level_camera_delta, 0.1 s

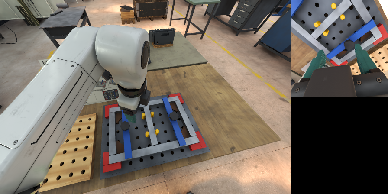R -34 321 166, 0 100 0, -33 0 -94, 70. Base. Head -12 55. Camera 541, 0 82 57, 100 0 0

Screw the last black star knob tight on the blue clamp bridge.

R509489502500500500500 B500500500 E501500
